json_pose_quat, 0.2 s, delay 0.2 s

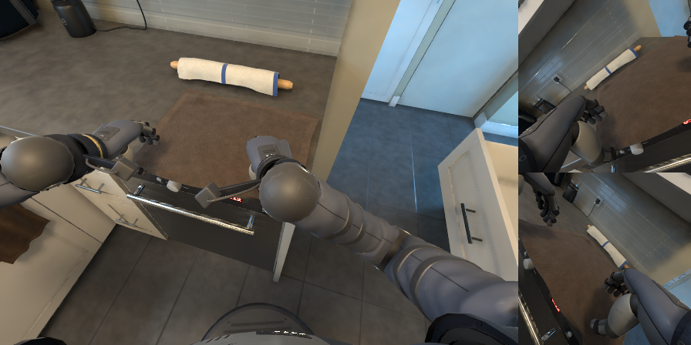R 422 -15 982, 26 3 -96, 96 12 26, 58, tips 15 11 125, 21 83 125, 4 83 125, -12 83 122, -28 85 109. L 479 228 981, 26 -7 -96, -94 23 -27, 57, tips 15 -11 125, 21 -83 125, 4 -83 125, -12 -83 122, -28 -85 110. Base. Camera 123 -3 1397, 58 -3 -81, -5 -100 0
{"right": {"position": [0.422, -0.015, 0.982], "rotation": [0.091, 0.658, 0.741, 0.098], "gripper": 0.058, "thumb": [0.015, 0.011, 0.125], "index": [0.021, 0.083, 0.125], "middle": [0.004, 0.083, 0.125], "ring": [-0.012, 0.083, 0.122], "little": [-0.028, 0.085, 0.109]}, "left": {"position": [0.479, 0.228, 0.981], "rotation": [0.082, -0.611, 0.780, -0.107], "gripper": 0.057, "thumb": [0.015, -0.011, 0.125], "index": [0.021, -0.083, 0.125], "middle": [0.004, -0.083, 0.125], "ring": [-0.012, -0.083, 0.122], "little": [-0.028, -0.085, 0.110]}, "base": [0.000, 0.000, 0.000]}

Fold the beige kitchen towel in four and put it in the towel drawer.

{"right": {"position": [0.507, -0.026, 0.997], "rotation": [0.083, 0.587, 0.798, 0.111], "thumb": [0.015, 0.011, 0.124], "ring": [-0.012, 0.084, 0.122]}, "left": {"position": [0.496, 0.212, 0.993], "rotation": [0.096, -0.697, 0.704, -0.100]}}
